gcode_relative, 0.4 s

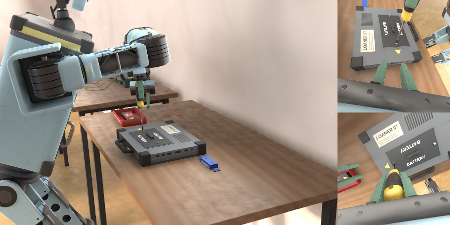R 359 154 201, 4 0 -100, -5 -100 -1, 33. L 381 279 119, -11 -76 -64, -99 15 -1, 30. Base. Camera 172 -1446 584, 18 94 -28, 98 -20 -5

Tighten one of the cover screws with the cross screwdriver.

T1 G91 G1 X0.0 Y-1.5 Z4.9 A0.1 B0.6 C-33.4 S0.2
